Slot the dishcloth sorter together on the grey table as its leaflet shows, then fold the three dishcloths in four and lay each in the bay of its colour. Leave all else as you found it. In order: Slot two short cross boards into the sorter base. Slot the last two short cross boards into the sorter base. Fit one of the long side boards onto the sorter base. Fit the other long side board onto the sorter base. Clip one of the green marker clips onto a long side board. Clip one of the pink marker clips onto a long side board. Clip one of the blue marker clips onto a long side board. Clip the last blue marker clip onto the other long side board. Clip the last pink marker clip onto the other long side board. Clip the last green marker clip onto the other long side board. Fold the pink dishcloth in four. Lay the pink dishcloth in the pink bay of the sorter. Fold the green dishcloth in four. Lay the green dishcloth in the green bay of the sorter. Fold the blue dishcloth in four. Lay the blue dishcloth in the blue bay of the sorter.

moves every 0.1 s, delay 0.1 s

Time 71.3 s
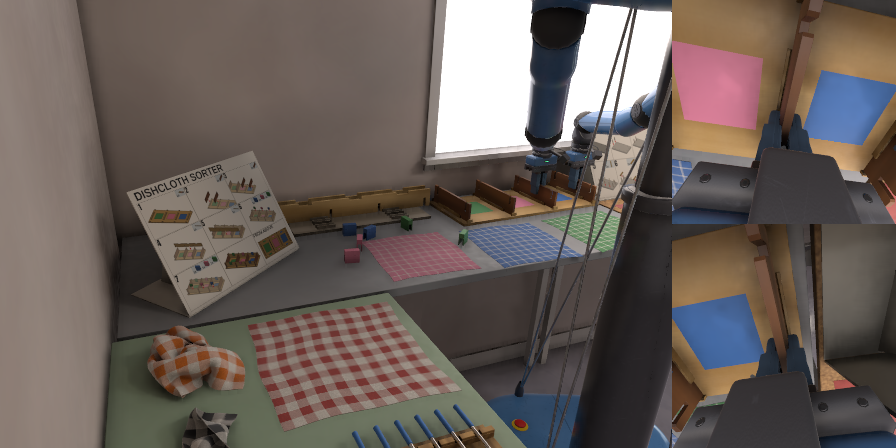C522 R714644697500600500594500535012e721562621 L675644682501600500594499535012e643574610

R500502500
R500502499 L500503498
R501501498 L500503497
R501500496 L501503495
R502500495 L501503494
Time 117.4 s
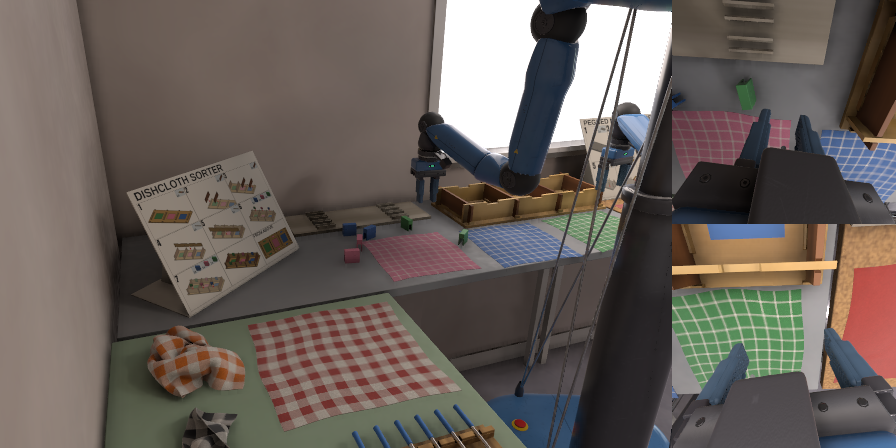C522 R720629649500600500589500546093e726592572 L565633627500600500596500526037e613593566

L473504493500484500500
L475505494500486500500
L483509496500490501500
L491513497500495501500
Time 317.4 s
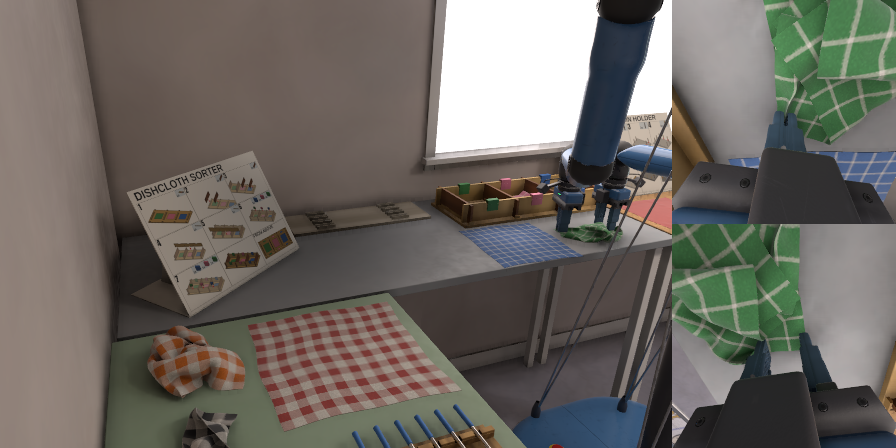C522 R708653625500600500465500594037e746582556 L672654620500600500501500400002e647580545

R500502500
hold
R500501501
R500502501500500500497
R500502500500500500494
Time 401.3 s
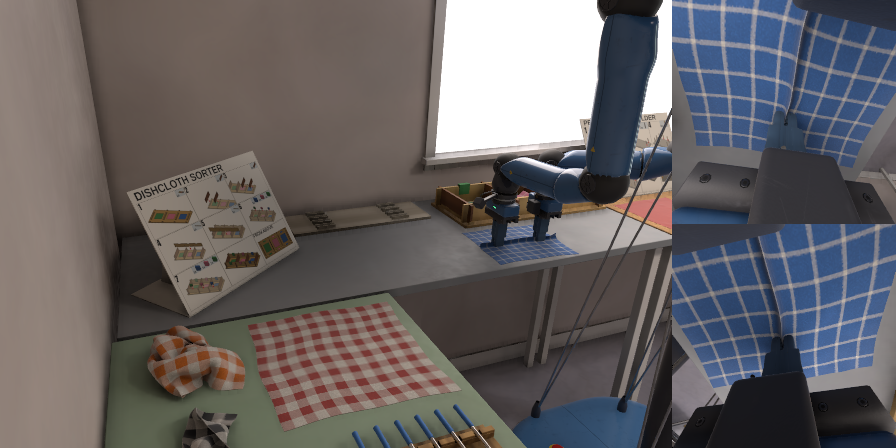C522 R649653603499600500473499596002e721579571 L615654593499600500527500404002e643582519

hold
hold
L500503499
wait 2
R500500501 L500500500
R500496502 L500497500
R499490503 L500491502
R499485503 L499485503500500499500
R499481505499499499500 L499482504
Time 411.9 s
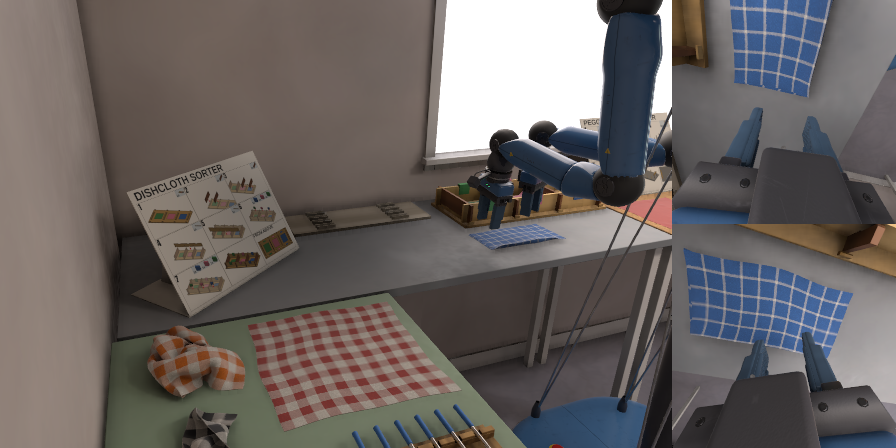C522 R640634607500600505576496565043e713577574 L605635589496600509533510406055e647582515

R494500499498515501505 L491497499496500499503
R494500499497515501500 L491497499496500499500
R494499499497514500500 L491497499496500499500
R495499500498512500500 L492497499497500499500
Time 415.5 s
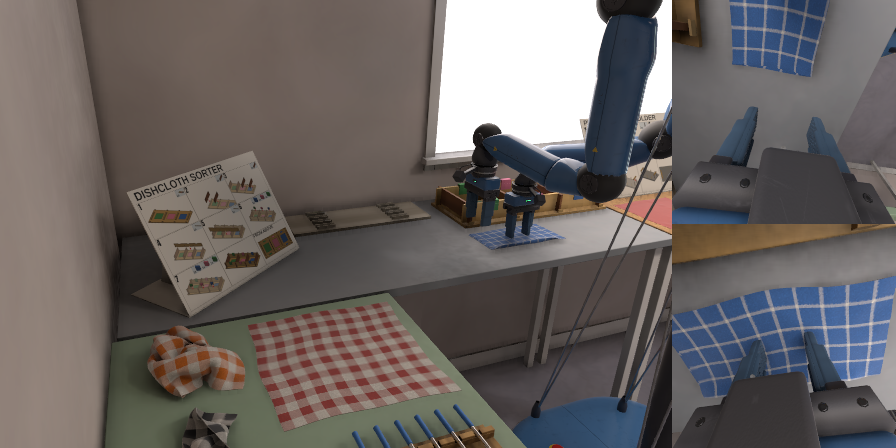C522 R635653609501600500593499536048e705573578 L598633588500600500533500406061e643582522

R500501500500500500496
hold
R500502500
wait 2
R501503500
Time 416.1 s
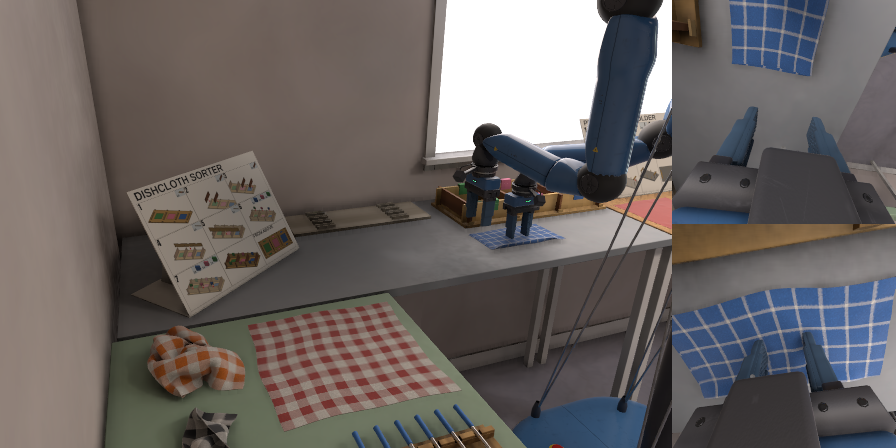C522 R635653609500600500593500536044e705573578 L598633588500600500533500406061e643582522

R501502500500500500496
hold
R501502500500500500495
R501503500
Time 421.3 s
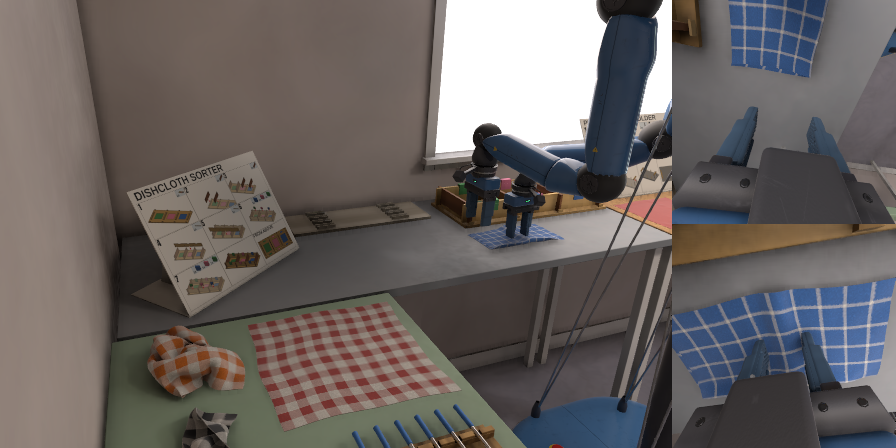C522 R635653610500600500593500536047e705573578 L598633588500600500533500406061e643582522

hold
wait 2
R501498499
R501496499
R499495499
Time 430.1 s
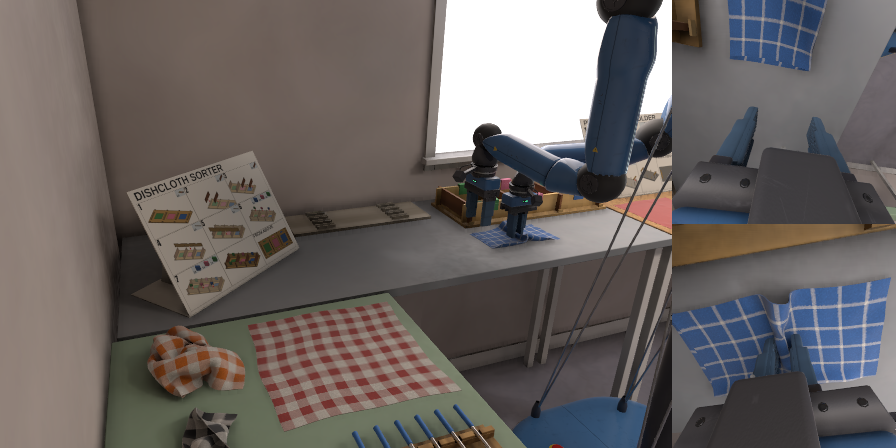C522 R633653609500600500594500535018e703572579 L598633588500600500533500406061e643582522

hold
hold
hold
R500500500500500500508
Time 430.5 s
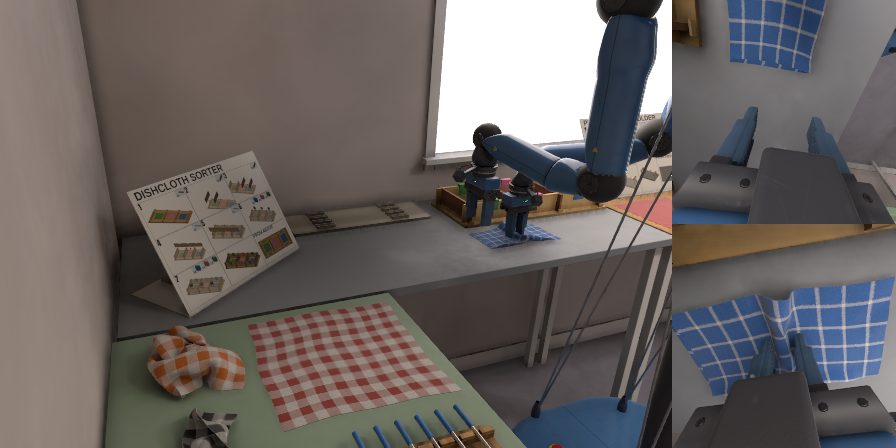C522 R633653609500600500594500535032e703572579 L598633588500600500533500406061e643582522

hold
R500500500500500500508
hold
R500500500500500500506
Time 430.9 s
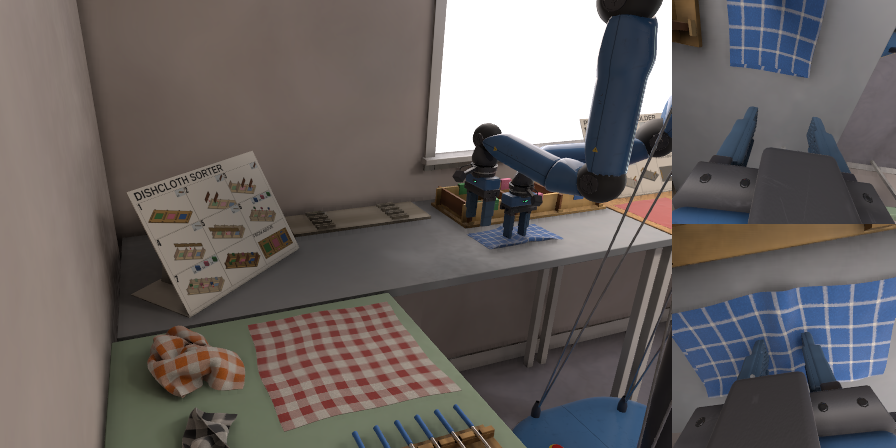C522 R633653609500600500594500535042e703572579 L598633588500600500533500406061e643582522

hold
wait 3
R501499499
R502497499500500500494
R502495500
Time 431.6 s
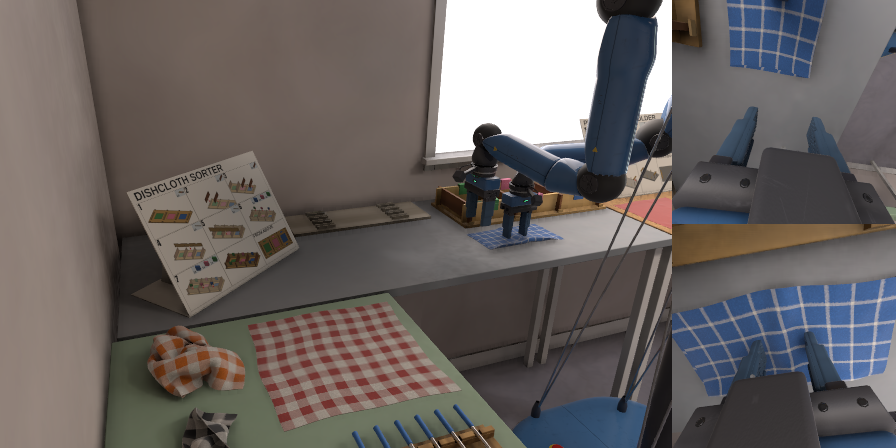C522 R633652609500600500594500535048e704572578 L598633588500600500533500406061e643582522

R502495501
R502496500
R501498500
hold
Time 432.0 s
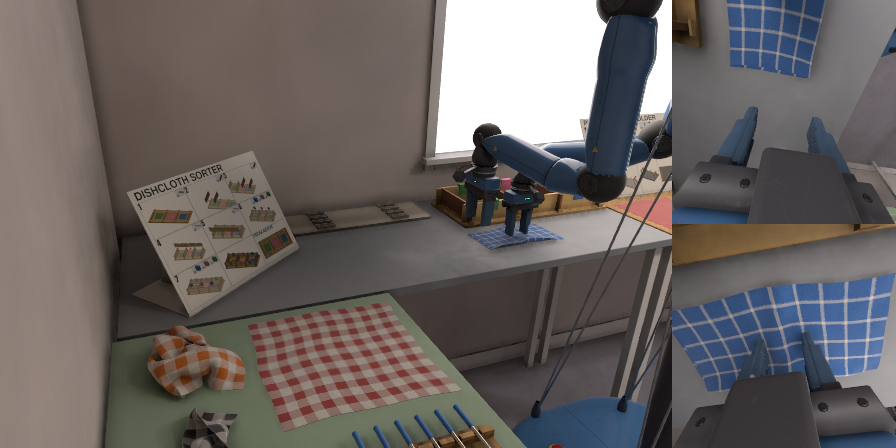C522 R634651609500600500594500535042e705573578 L598633588500600500533500406061e643582522

hold
R500501500
R500503500
R500503501
R500502501
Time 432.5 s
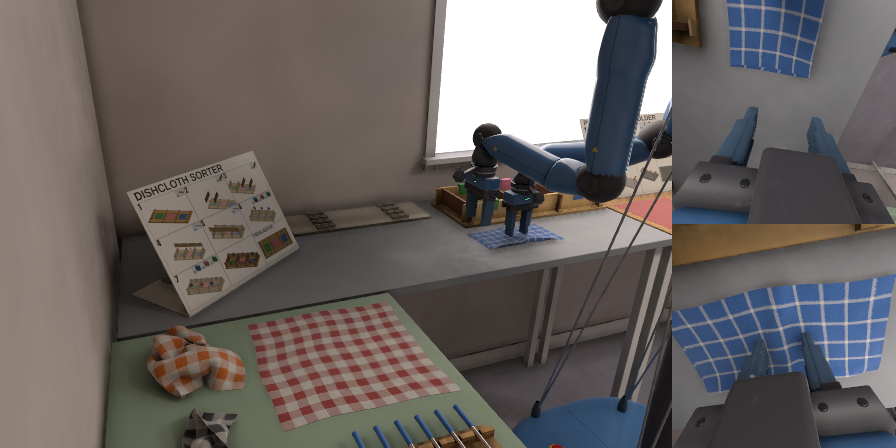C522 R634652609500600500594500535042e705573578 L598633588500600500533500406061e643582522

R500502500
hold
hold
hold
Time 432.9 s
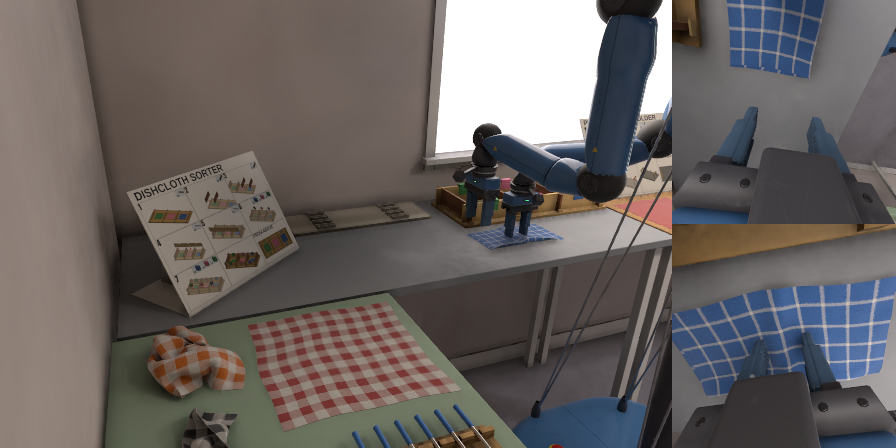C522 R634653609500600500594500535042e704573579 L598633588500600500533500406061e643582522

R500500500
R500501500
R500502500
R500502500
hold
R500502500
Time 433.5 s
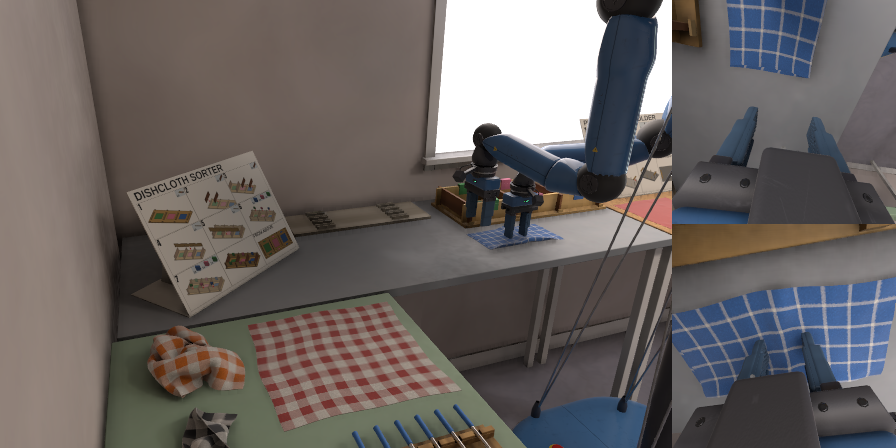C522 R634653610500600500594500535042e704572579 L598633588500600500533500406061e643582522

R500502500500500500496
hold
hold
R501503500
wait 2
R501502500500500500495
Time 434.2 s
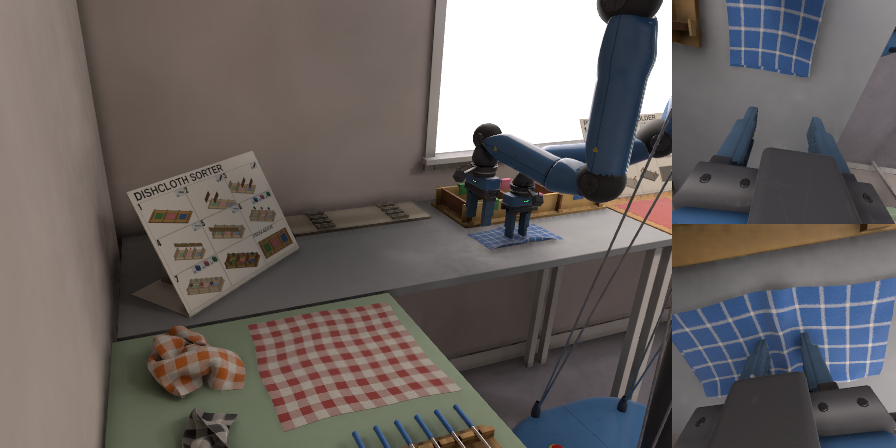C522 R634653610500600500594500535038e704572579 L598633588500600500533500406061e643582522

hold
hold
R501503499
R501503500500500500496
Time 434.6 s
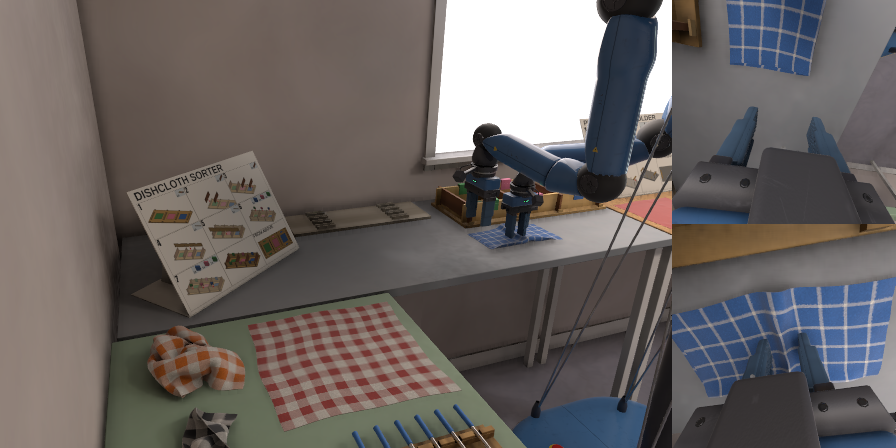C522 R634653610500600500594500535034e704572579 L598633588500600500533500406061e643582522

hold
hold
hold
R501502500500500499495
hold
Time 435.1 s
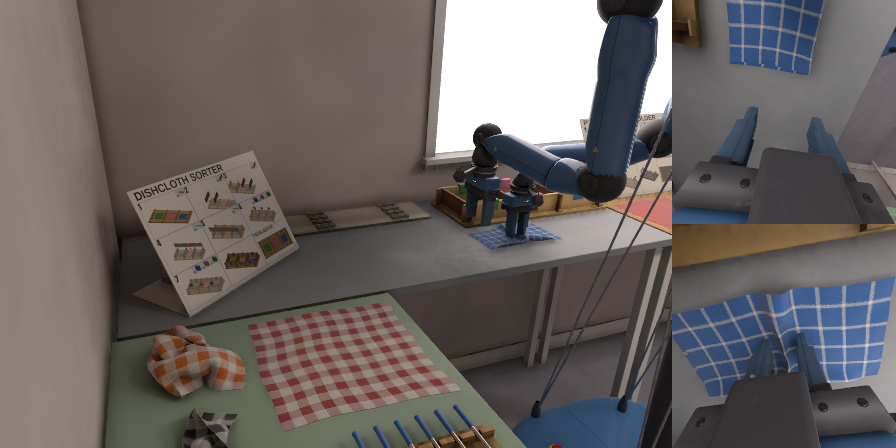C522 R634653610500600500594500535026e704572579 L598633588500600500533500406061e643582522

hold
R501503499
R501503499500500500495
hold
R501502500
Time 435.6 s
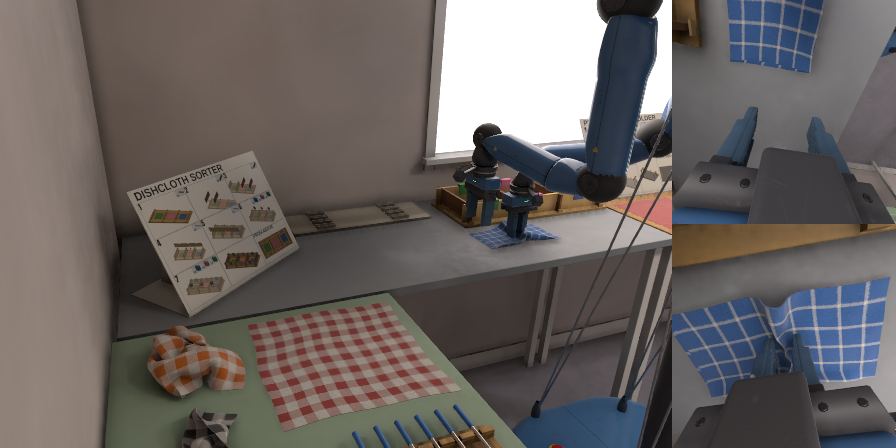C522 R634653610500600500594500535021e704572579 L598633588500600500533500406061e643582522

R501503500
R501503500500500500495
hold
hold
hold
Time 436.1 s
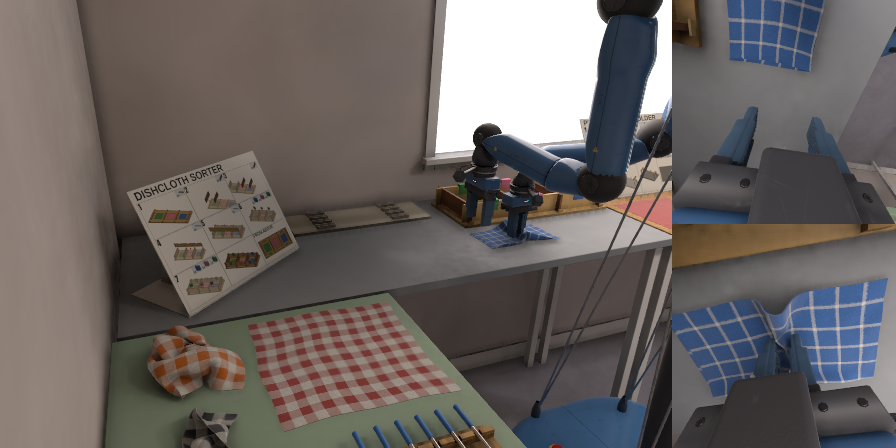C522 R633653610500600500594500535017e704572579 L598633588500600500533500406061e643582522

R501503500500500500495
hold
hold
hold
R502503499500500499496
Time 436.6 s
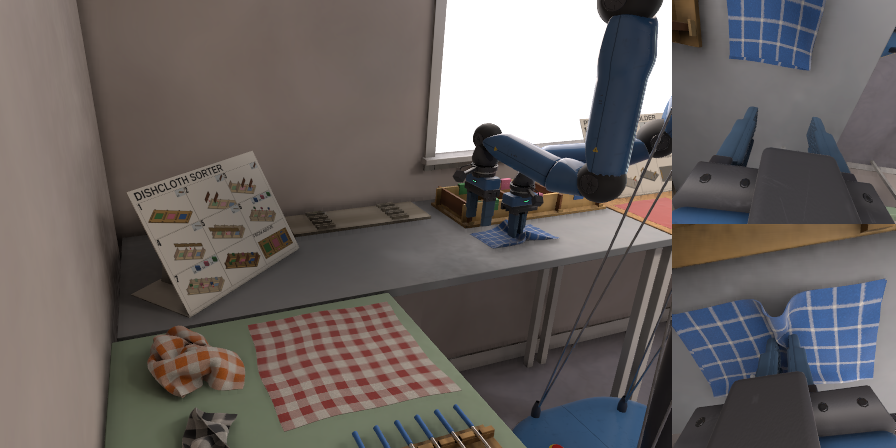C522 R634653610500600500594500535009e704572579 L598633588500600500533500406061e643582522

hold
R501502500
hold
R501503499500500500497
hold
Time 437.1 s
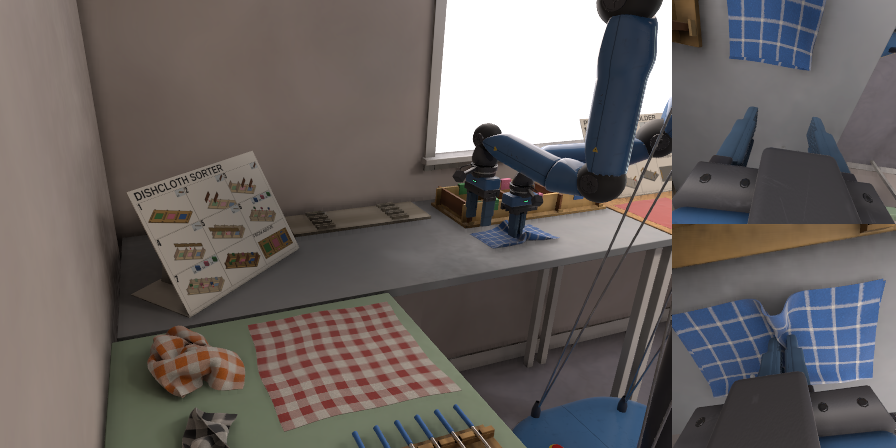C522 R633653610500600500594500535006e704572579 L598633588500600500533500406061e643582522

hold
hold
hold
R502503500499500500490
hold
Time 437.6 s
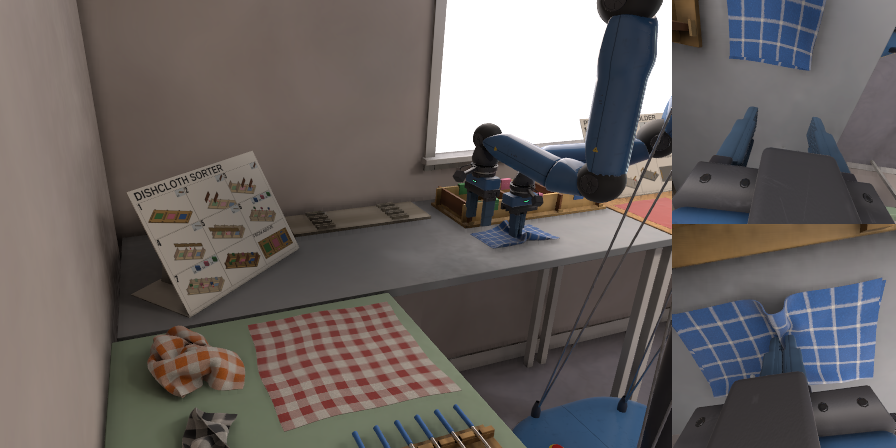C522 R633653610500600501594500535004e704572579 L598633588500600500533500406061e643582522

hold
R501503499
hold
R501503500
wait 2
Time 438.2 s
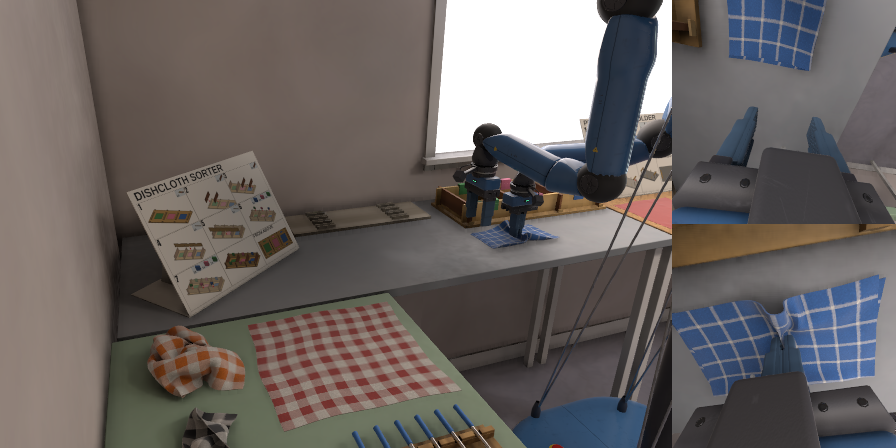C522 R634653610500600500594500535003e704572579 L598633588500600500533500406061e643582522

R501502500
R501500500
R501496500
R500492500
R500489500
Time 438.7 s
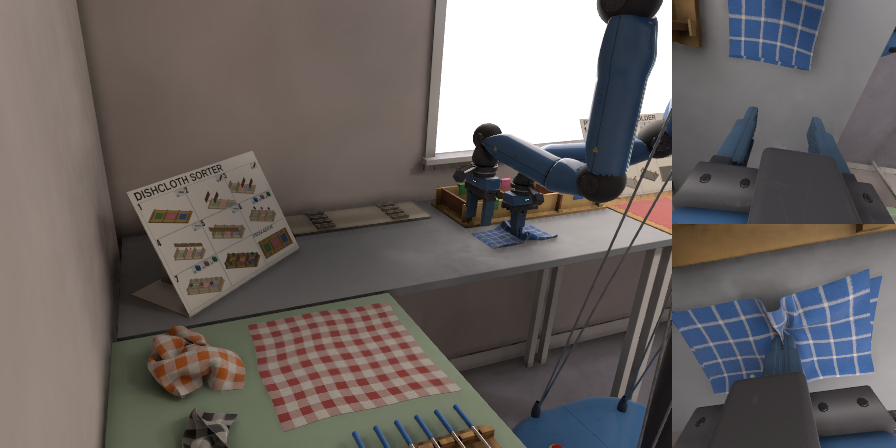C522 R634652610500600500594500535002e705573578 L598633588500600500533500406061e643582522

R500487499
R500486499
R501486500
R501489500
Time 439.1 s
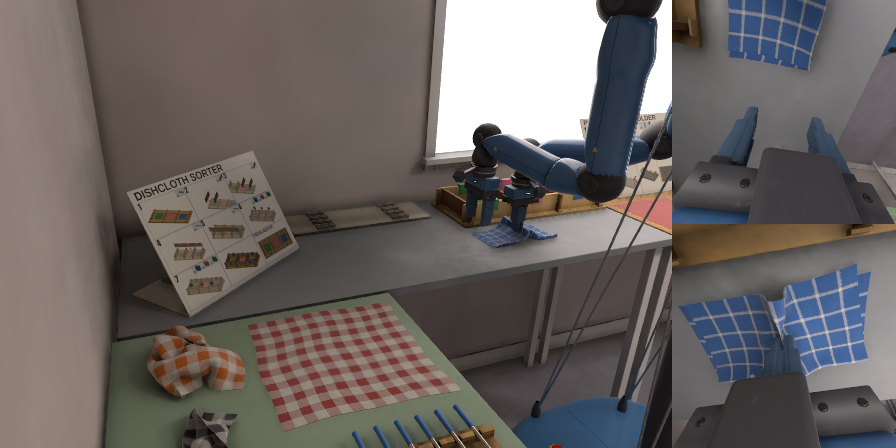C522 R634646609500600500594500535002e706574578 L598633588500600500533500406061e643582522

R500492500
R499494500
R500496500
hold
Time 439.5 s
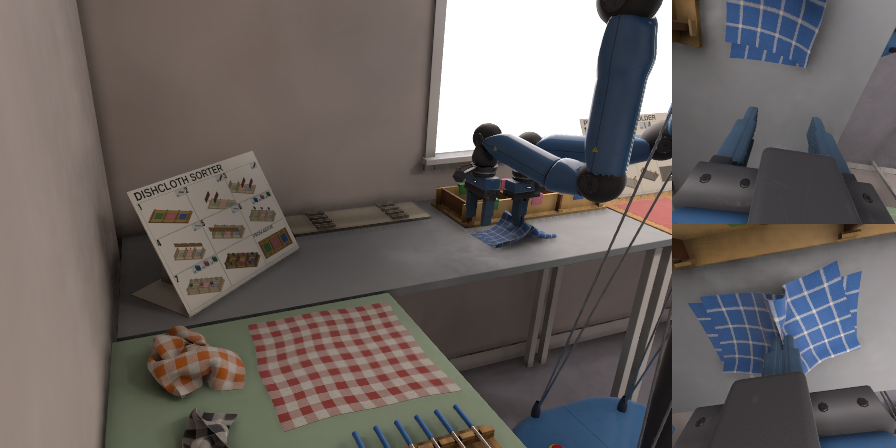C522 R634642609500600500594500535002e707574578 L598633588500600500533500406061e643582522

hold
hold
R500501500
R499502500
R499505500
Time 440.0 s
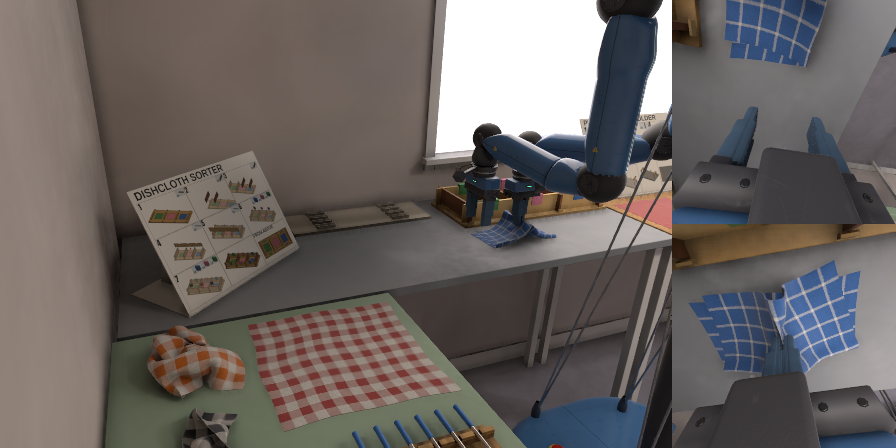C522 R634643609500600500594500535002e706574578 L598633588500600500533500406061e643582522

R500507500
R501509500
R500510500
R500510500
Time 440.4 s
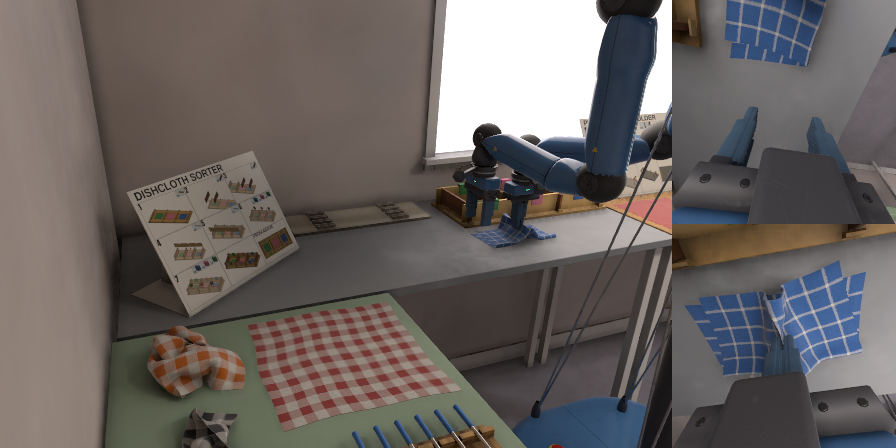C522 R634646609500600500594500535002e706573578 L598633588500600500533500406061e643582522

R500510500
R500510500
R500510500
R500508500
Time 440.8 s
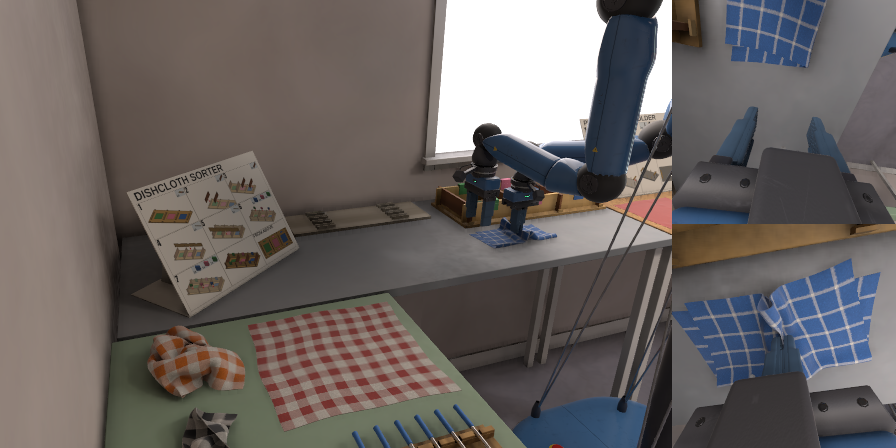C522 R634651610500600500594500535002e705573578 L598633588500600500533500406061e643582522

R500507499
R501506499
R500503500
hold
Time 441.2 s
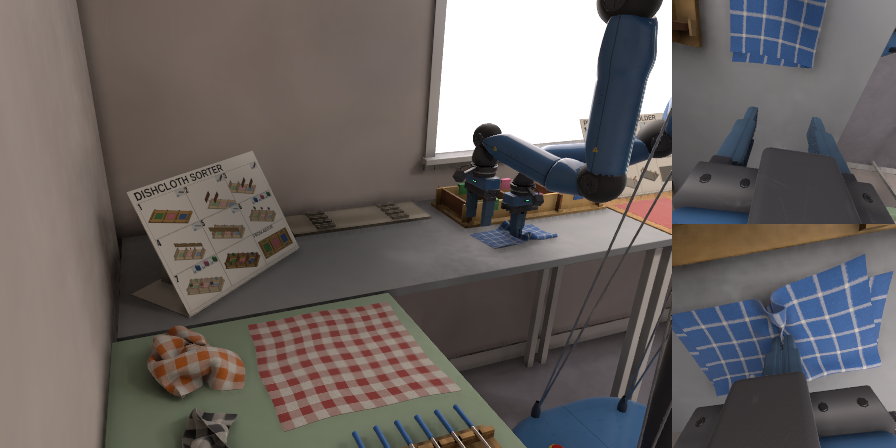C522 R634653609500600500594500535002e704572579 L598633588500600500533500406061e643582522

hold
hold
R500501500500500500510
hold
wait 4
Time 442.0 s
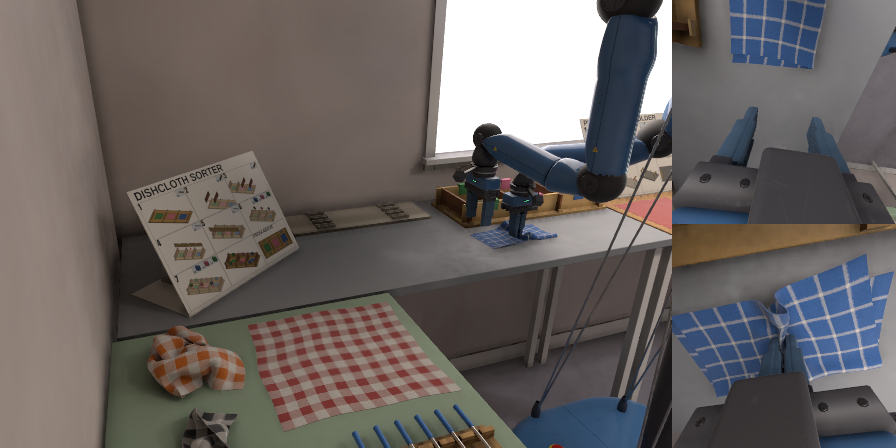C522 R634653609500600500594500535012e704572579 L598633588500600500533500406061e643582522

R501501500500500500508
hold
hold
hold
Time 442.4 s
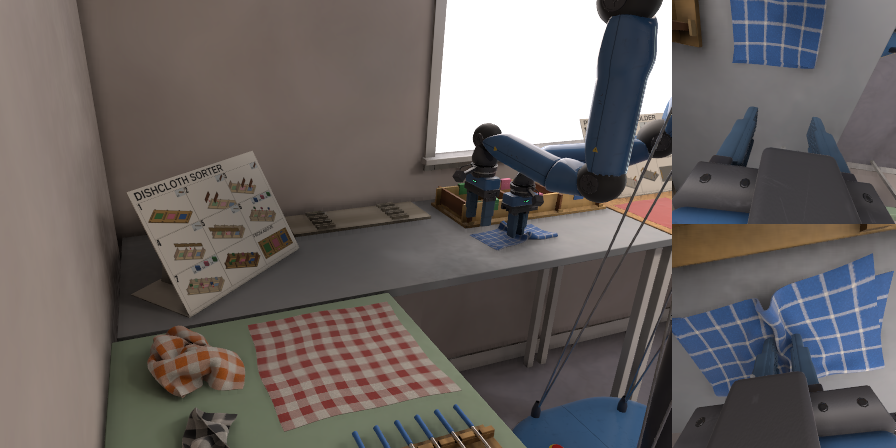C522 R634653609500600500594500535020e704572579 L598633588500600500533500406061e643582522

R500501500500500499508
hold
hold
hold
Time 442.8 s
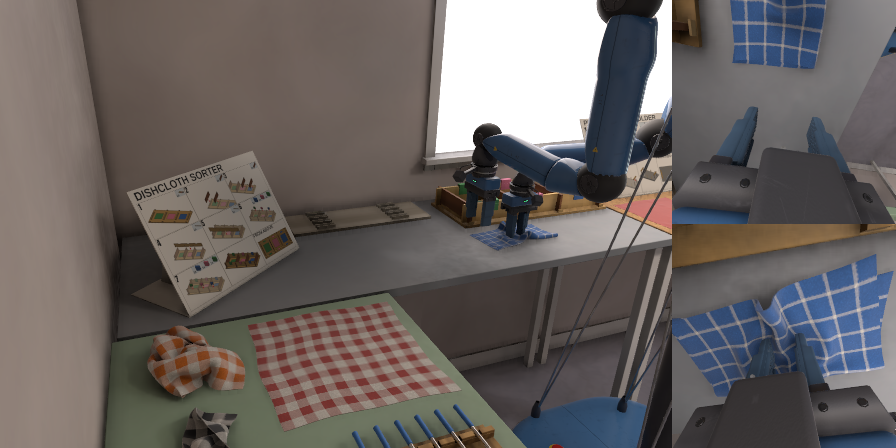C522 R634653610500600500594500535027e704572579 L598633588500600500533500406061e643582522

R501501499500500500509
hold
hold
hold
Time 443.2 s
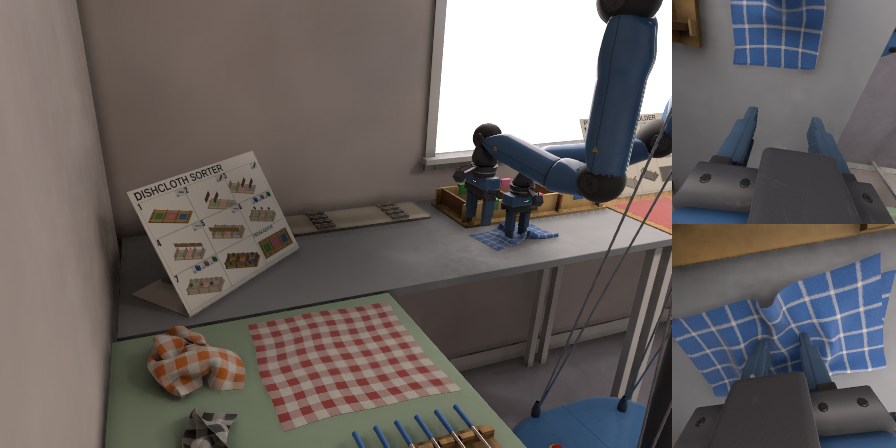C522 R634653609500600500594500535036e704572579 L598633588500600500533500406061e643582522

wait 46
R500501500500500500508
hold
hold
hold
hold
R501500500
R501500500500500500508
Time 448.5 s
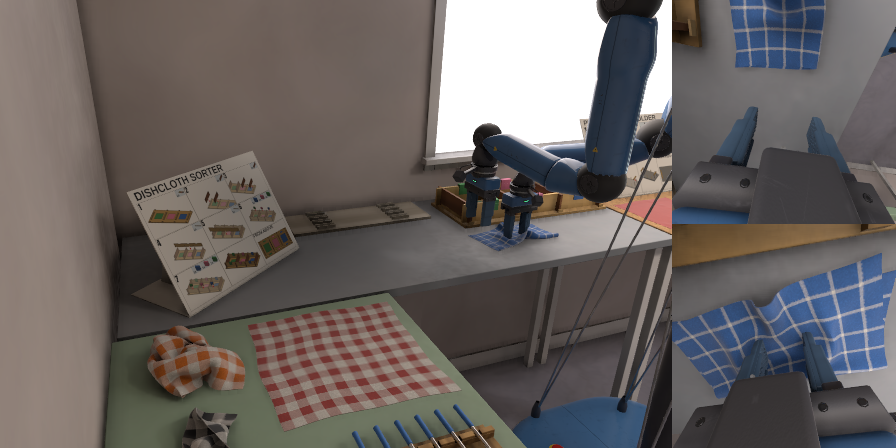C522 R633653609500600500594500535044e704572579 L598633588500600500533500406061e643582522

hold
hold
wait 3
R500498500
R500493500
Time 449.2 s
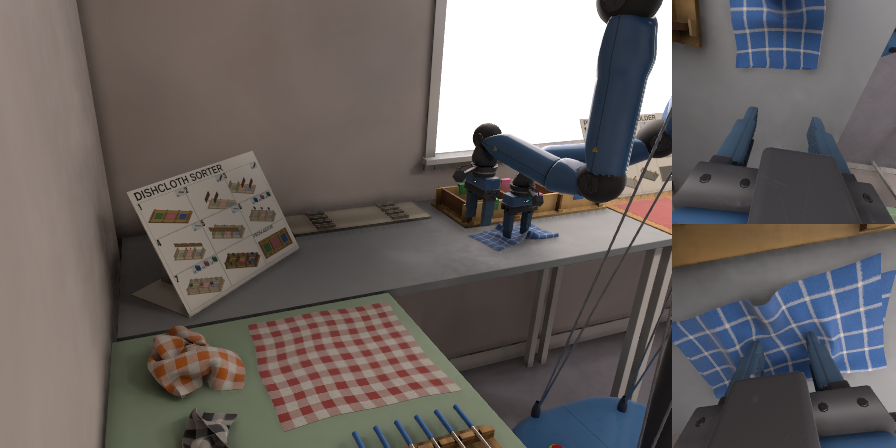C522 R634653609500600500594500535052e704572578 L598633588500600500533500406061e643582522

R500487500
R500481500
R500479500
R500481500
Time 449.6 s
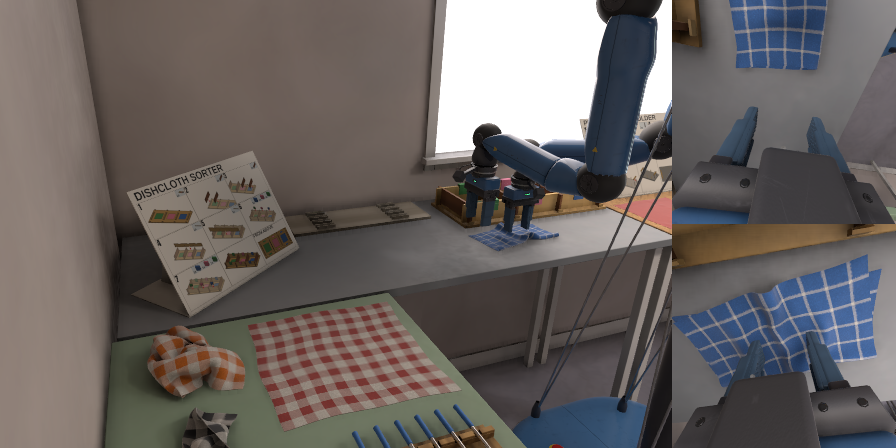C522 R634646609500600500594500535052e706573578 L598633588500600500533500406061e643582522

R500487500
R500494500
hold
hold
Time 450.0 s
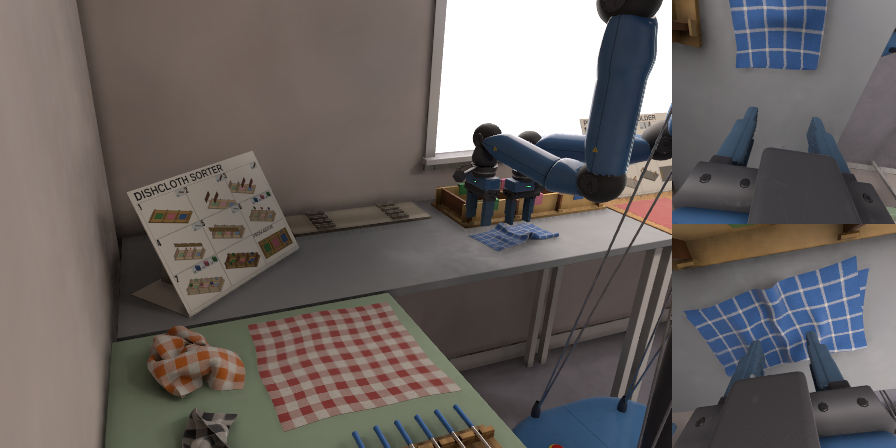C522 R634642609500600500594500535052e706574577 L598633588500600500533500406061e643582522

R503500501 L502501501500499500497
R506500503500499500492 L504503503500499500494
R512501505500498500500 L508507506500498500500
R517501508500498500484 L512510510500497500493
R522502510499498500500 L516512513500497500500
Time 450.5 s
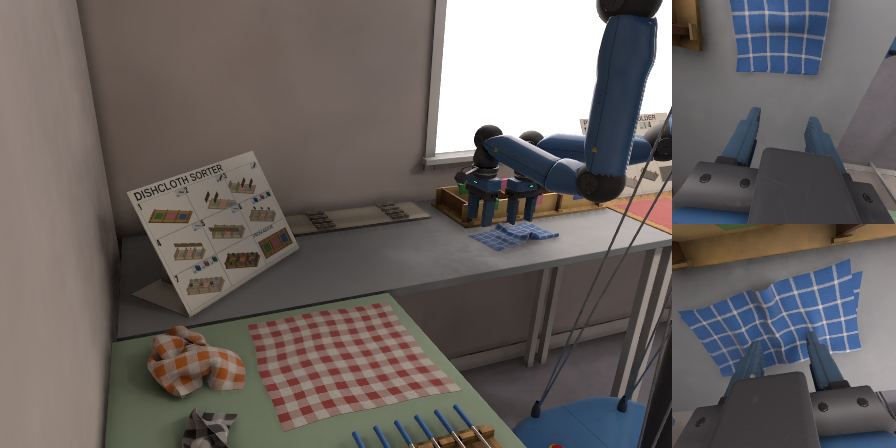C522 R638642611500600500593500537052e710575577 L601635590500600500536500407051e642582523

R524503511499498500478 L517513514500496500496
R525503512500498500500 L517515514500496500500
R524504511500498500496 L516516513501496500500
R519509508500498500500 L513518510
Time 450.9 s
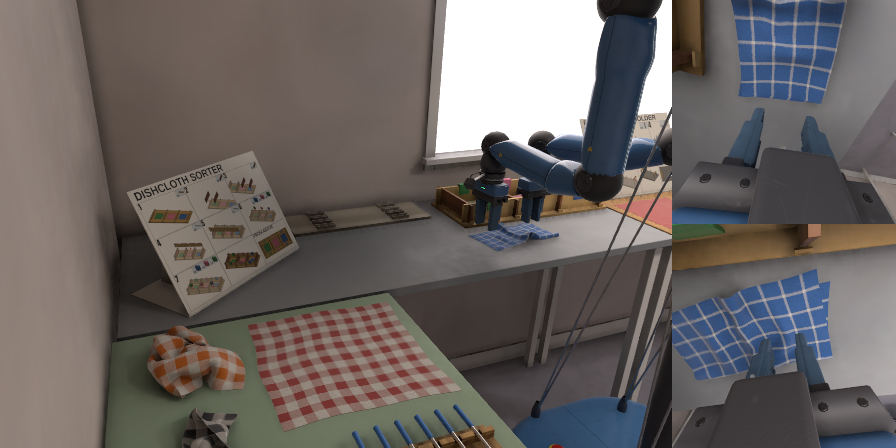C522 R648644616500600499592500540024e718578576 L608642596499600500541500409047e641582524

R513514506 L509519507500498499500
R506516503 L505519503
R502516501 L502516501
R500511500 L500511501
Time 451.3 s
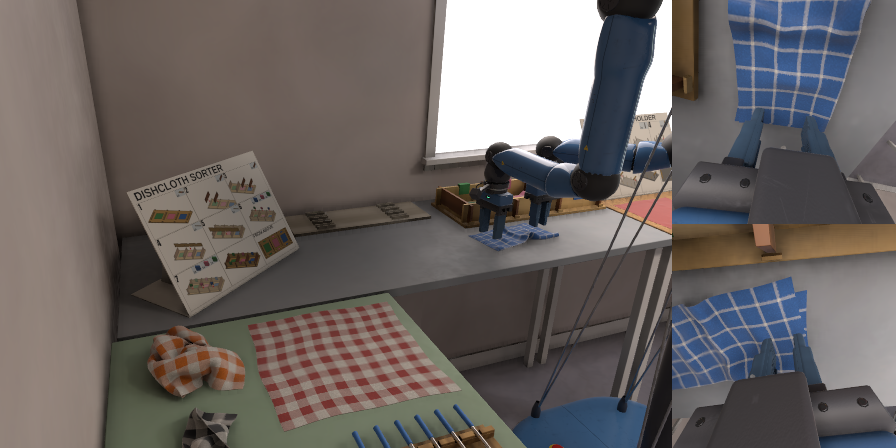C522 R653650618500600499591501541024e719578576 L611650599500600499543499410047e641582525

R500506500 L500506500
R500503500
hold
L500500500
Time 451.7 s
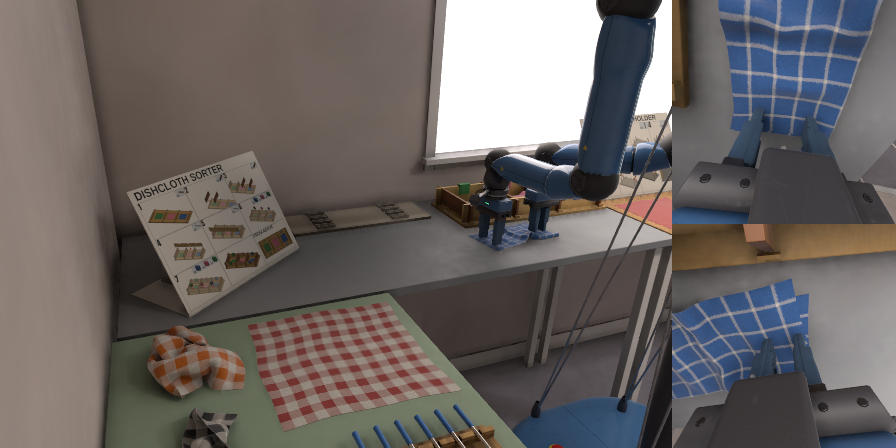C522 R653653618500600499591500541024e719578576 L611652599500600500543500410047e641582525

hold
hold
R500500500 L500500500
R500501500 L500501500
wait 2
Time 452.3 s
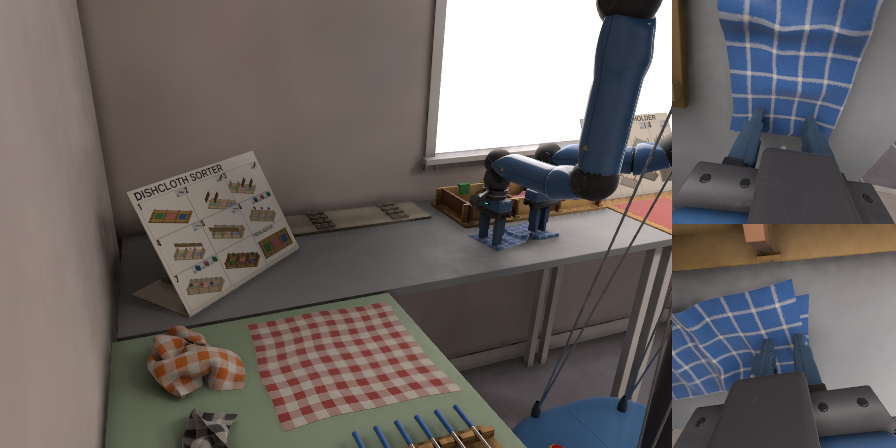C522 R653653618500600499591500541024e719578576 L611653599500600500543500410047e641582526

R500500500 L500500500
R501501500 L500501500
R502501500 L499501500
R503501501 L497501499500500500497
R504501501 L496501498500500500496
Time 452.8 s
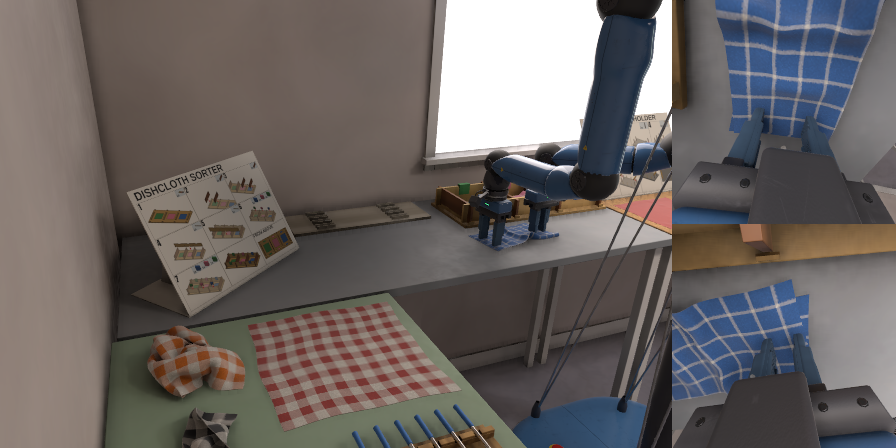C522 R653653618500600499591500541024e719578576 L611653599500600500543500410047e641582526

R504501502 L496501498500500500508
R504501502 L496501498
R504501502 L496501498
R504501502 L496501498
